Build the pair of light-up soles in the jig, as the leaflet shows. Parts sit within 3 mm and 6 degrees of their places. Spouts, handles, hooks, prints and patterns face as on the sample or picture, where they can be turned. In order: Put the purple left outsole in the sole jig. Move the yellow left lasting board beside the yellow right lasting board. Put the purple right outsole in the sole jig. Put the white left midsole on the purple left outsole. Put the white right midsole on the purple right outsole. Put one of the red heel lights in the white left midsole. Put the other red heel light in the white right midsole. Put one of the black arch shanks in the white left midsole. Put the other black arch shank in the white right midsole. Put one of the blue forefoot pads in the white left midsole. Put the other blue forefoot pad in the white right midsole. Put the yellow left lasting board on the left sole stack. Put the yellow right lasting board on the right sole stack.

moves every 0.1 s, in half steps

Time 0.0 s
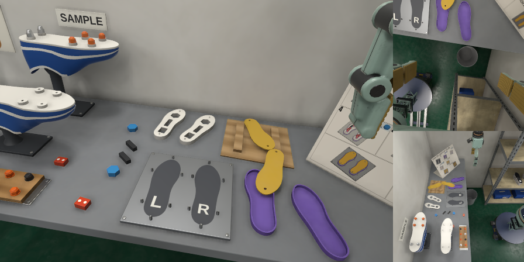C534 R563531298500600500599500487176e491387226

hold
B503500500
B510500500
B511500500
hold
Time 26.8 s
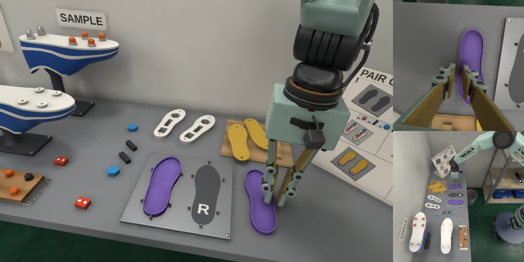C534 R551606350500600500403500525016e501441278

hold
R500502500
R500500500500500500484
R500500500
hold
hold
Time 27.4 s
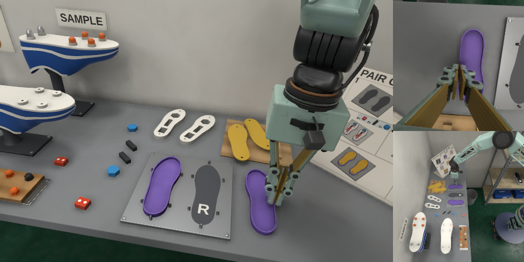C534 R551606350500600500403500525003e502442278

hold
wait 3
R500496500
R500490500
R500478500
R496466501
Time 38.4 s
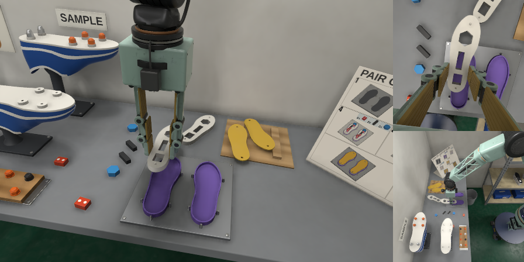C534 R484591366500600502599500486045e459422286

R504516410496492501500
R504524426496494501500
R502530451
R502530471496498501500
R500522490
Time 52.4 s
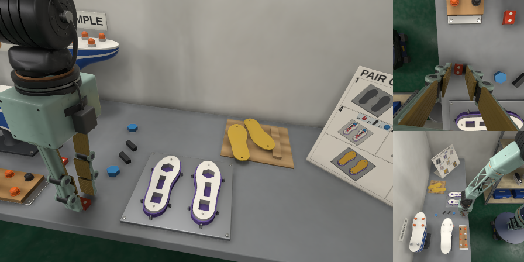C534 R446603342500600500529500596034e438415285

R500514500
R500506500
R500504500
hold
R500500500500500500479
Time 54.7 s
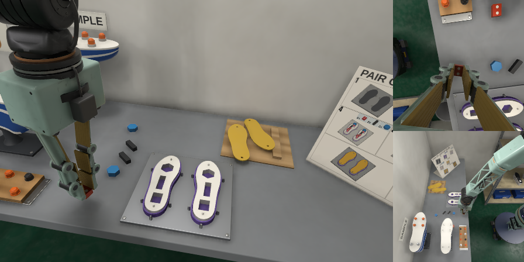C534 R449595342500600501546499589020e439409281

R566474506498574500500
R572490507500580500500
R576496504500580500500
R578500504500580498500
R576504504500580498500
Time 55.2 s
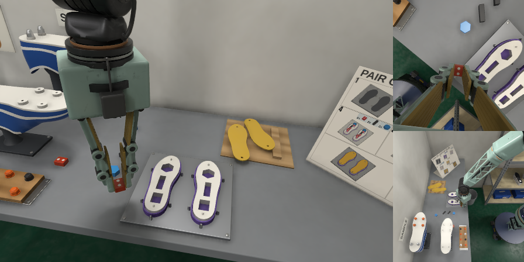C534 R468591343499600500593501537020e452409278

R574510504500574498500
R569516503502566498500
R553522504502546498500
R535526503501526496500
R518522501499510496500
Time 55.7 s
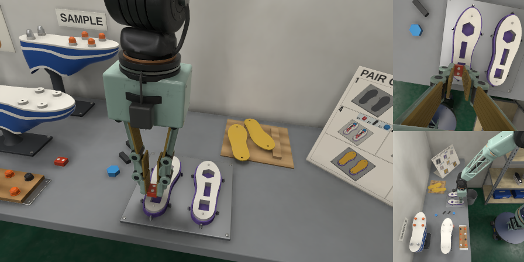C534 R484596344499600500599501487020e462415279

R506512501
hold
hold
hold
R500500500
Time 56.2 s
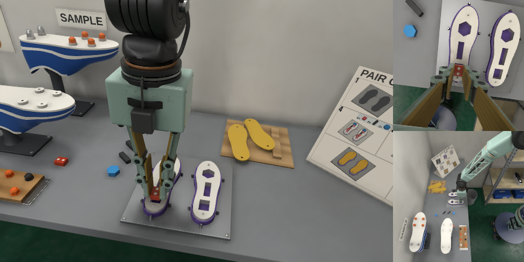C534 R485597344500600500599500486020e462416280

hold
R500504500
R500510500
R500514500
R500516500
R500512500
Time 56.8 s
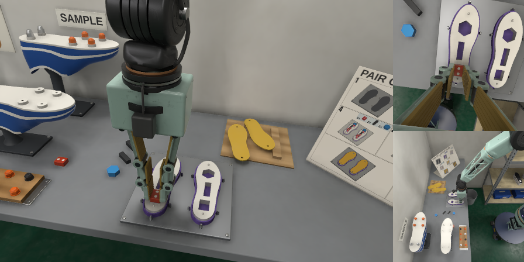C534 R485600344500600500599500486020e463418281

hold
R500502498
hold
hold
hold
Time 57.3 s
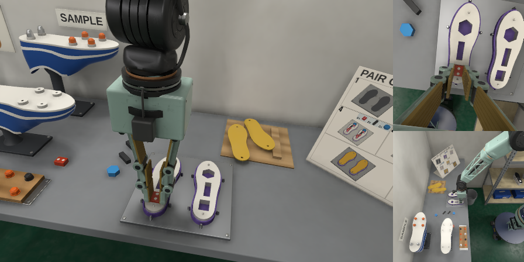C534 R485601344500600500599500486020e463418282

R500498500500500500511
hold
R500500500
hold
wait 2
R500496500
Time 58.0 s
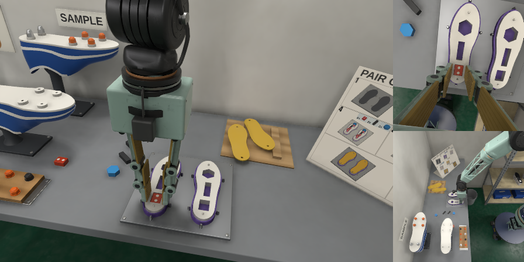C534 R485601344500600500599500486031e463418282

R500490500
R498478502
R492468503500504502504
R478464512501516508500
R463466522502528514500
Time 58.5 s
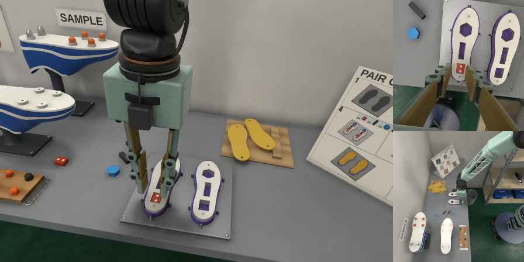C534 R483595345498600501598502481035e461414279

R445476533500546522500
R431488537496560529500
R424496543495566535500
R422500543494568537500
R422500545490568538500
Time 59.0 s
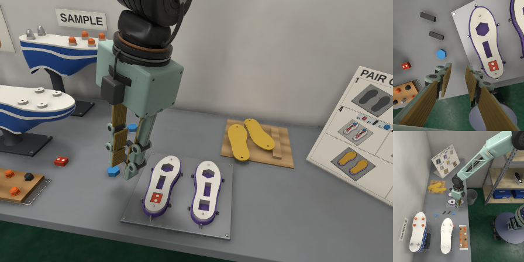C534 R465591355476597504573520435035e461417281

R420502543484566541500
R422502543482564541500
R424502543478564542500
R421508541474562543500
R423516539472560543500
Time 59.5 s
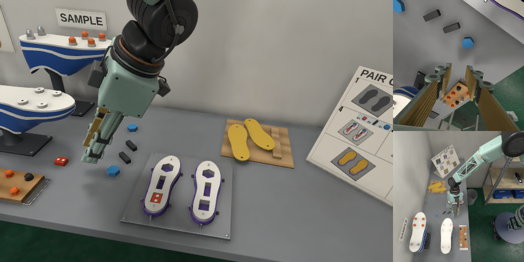C534 R445591366450586508516518403035e463427288

R428524534474552539500
R435530526477542534500
R448534518485526523500
R465532510494514513500
R480520503
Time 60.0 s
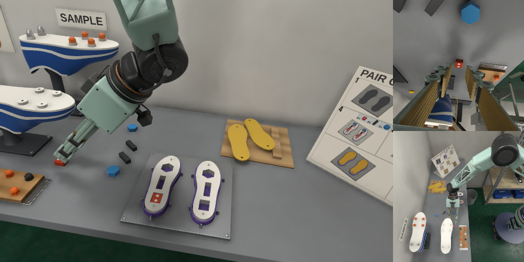C534 R430599372435575511483500401035e463440296

R492512499
hold
hold
R500500500
hold
hold
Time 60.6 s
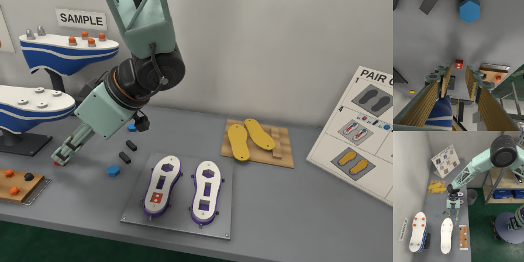C534 R428600372434574512482500402035e463441296

R496504503
R492508503
R486514502
R484518503500498500500
R484516503
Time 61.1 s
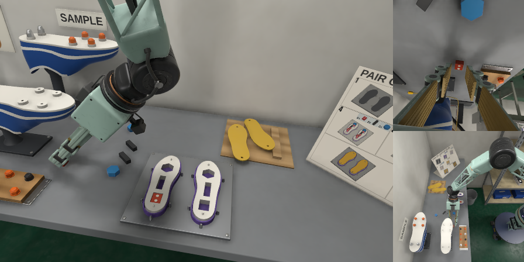C534 R426603373434574512483500401035e462443298

R488512502
R494506501
R498504500
hold
R500500500500500500479
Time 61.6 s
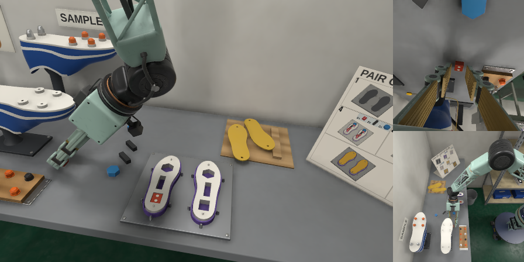C534 R424604373434574512483500401035e461445299

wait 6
R500500500500500500490
hold
hold
hold
hold
hold
R502496500
R506492499
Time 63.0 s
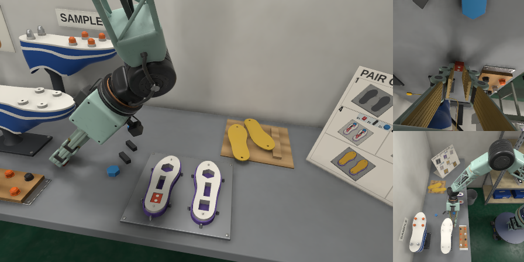C534 R424604373434574511483500401020e461445299

R516482497
R525474494500498500500
R541462491501490496500
R555454487502480489500
R572454480503464483500
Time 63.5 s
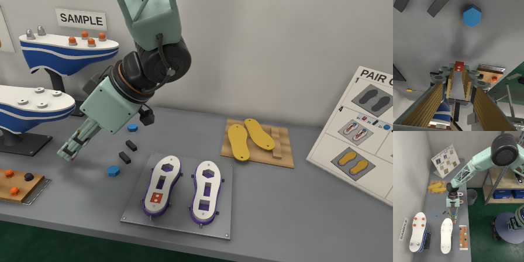C534 R433596371435576509489502401020e465439295

R587464476505450479500
R599480470502442477500
R604490465501438480500
R605498463497434482500
R607502461496434485500
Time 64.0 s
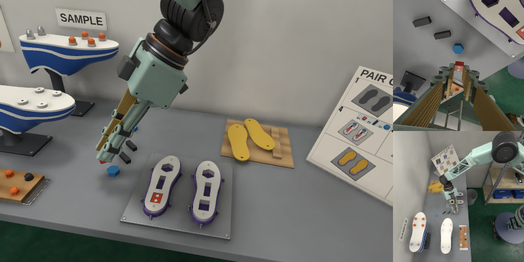C534 R458590363451585483539505408020e469440294

R605504461492432489500
R605502461491432493500
R605502463485432496500
R607502461484434499500
R605504461480434503500
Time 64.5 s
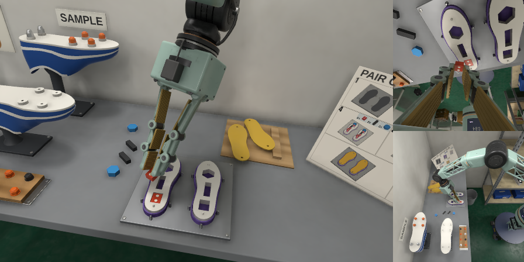C534 R486591353472584454584498445020e474454299

R603506461477438508500
R596512465479446507500
R582518469481458507500
R559522476486474502500
R536526486492486499500
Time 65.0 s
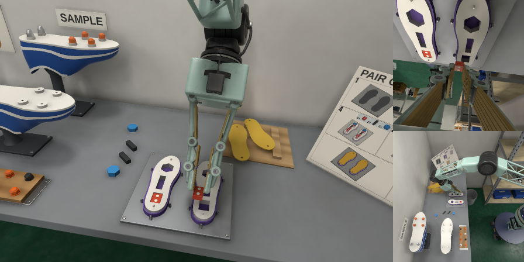C534 R508594344488575435598501483020e479473303

R515522494
R506514499
hold
R500502500
hold
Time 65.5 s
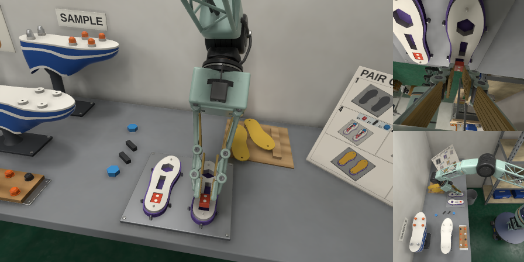C534 R511597343490574433599500486020e479477304

hold
R500504500
R500508500
R500512500
R500512500
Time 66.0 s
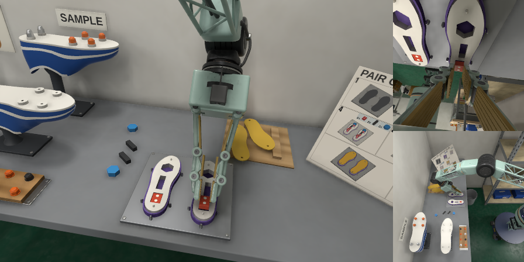C534 R511599343490574433599500486020e480478304

R500510500
hold
hold
R500500500
hold
hold
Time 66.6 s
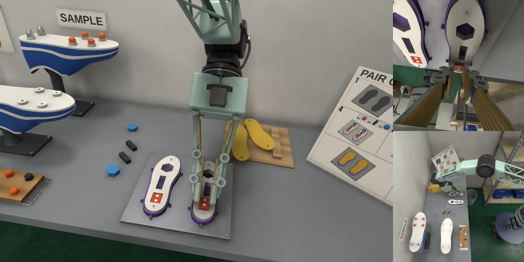C534 R511600343490574433599500486020e480479305

R500500500500500500511
hold
hold
hold
hold
hold
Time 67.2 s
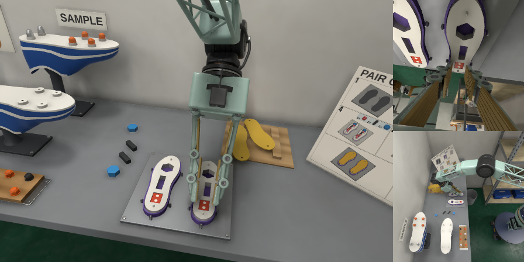C534 R511600343490574433599500486031e480479305

R501496504
R501492508
R500484514
R500476522502498502496
R490468536509492505500
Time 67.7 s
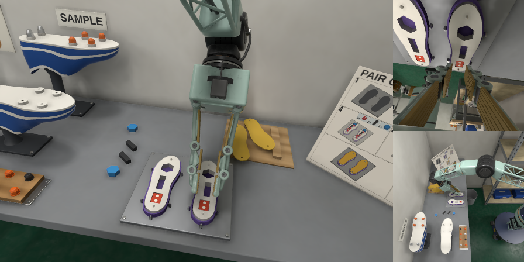C534 R511596347490575434599501487031e479479305

R475466547516486510500
R449476551527478514500
R427488552535470517500
R411492553541462516500
R406496556545460515500
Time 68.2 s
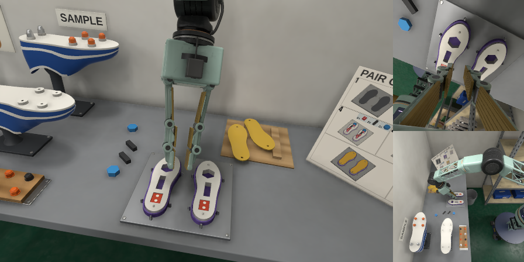C534 R494592361495589454598514515027e468460303

R403498554547458513500
R403496554546458511500
R403498552544456509500
R407504551544456507500
R416512546539462504500
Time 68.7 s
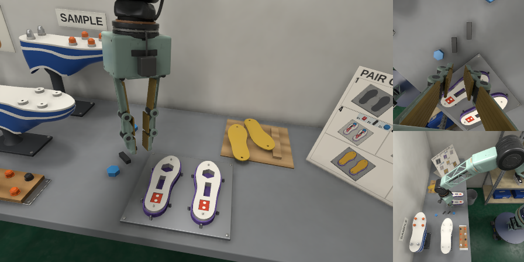C534 R469592375499599488582507556027e451435296

R429520538531470501500
R451530526520482501500
R472530517511492502500
R491522506
R498514502502500502500
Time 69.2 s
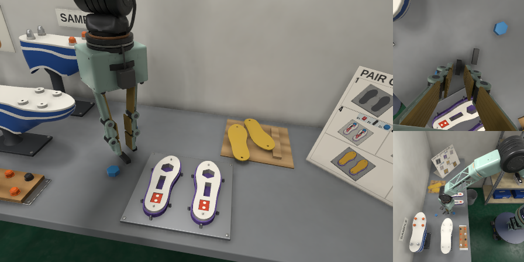C534 R459599380500600500575500566027e444432296

hold
R500502500
hold
hold
R500506500
R500512500
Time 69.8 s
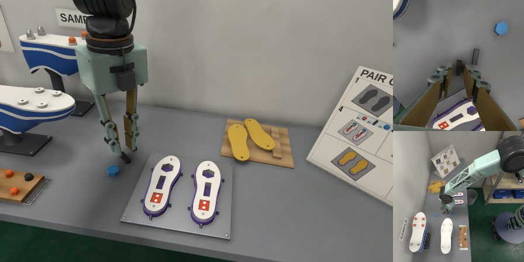C534 R459599380500600500575500566027e444432296

R500520500
R500524500
R500522498
R500518498
R500508500
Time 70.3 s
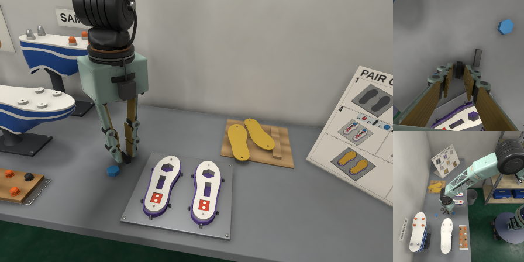C534 R459605380500600500575500566027e445436298

R500504500
hold
R500500500500500500481
hold
hold
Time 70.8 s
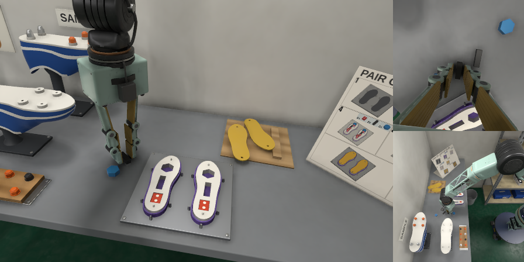C534 R459605380500600500575500566021e445436298

hold
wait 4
R500496500
R500490500
R502478500
R504466497500504500500
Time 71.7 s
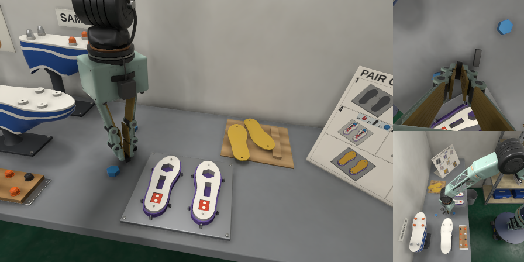C534 R459603380500600500575500566012e444434297

R512454488500516500500
R525450476498530500500
R544456459498546500500
R560470446498560502500
R571486434498570502500
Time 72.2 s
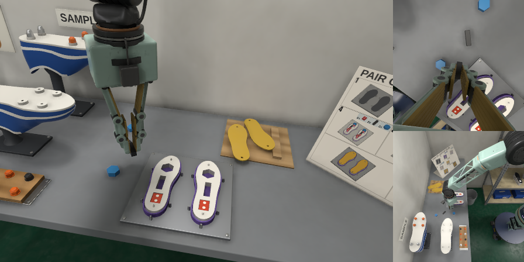C534 R468592372500600501592500538012e449424290

R576498431498570500500
R571510436498562498500
R558518446498550498500
R541524463498532498500
R525526478498516498500
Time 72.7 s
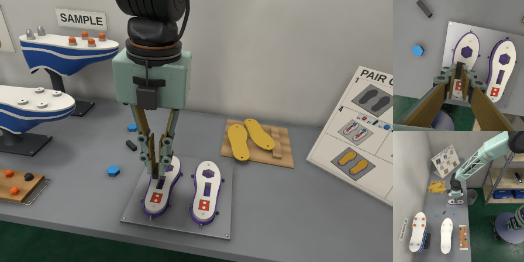C534 R484595356499600501599501488012e461420283

R511518490498506498500
R504512497
hold
hold
hold
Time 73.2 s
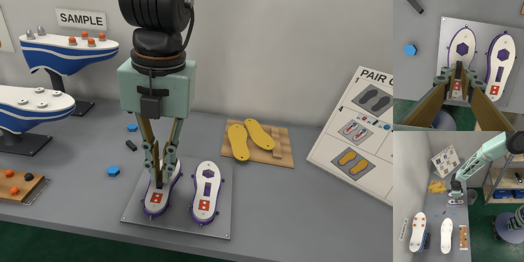C534 R486598355500600500599500486012e462421284

R500504500
R500510500
R500514500
R500514500
R500510500
